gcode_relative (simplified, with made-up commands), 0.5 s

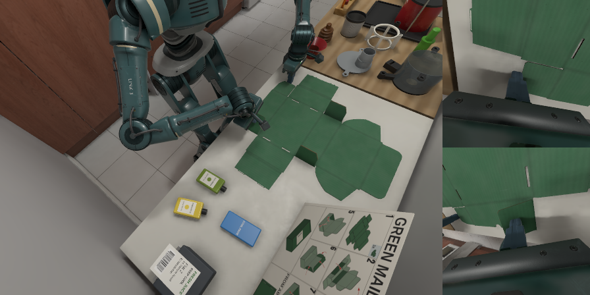R 359 -97 49, 0 43 -90, 0 -90 -43, 0. L 361 192 12, 0 1 -100, 0 -100 -1, 0. Base. Camera 599 -526 710, -35 35 -87, 79 61 -8

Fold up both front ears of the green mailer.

T1 G91 G1 X0.4 Y17.7 Z-27.8 A-3.1 B-0.2 C0.1 S0.0
T2 G91 G1 X0.3 Y-2.4 Z0.0
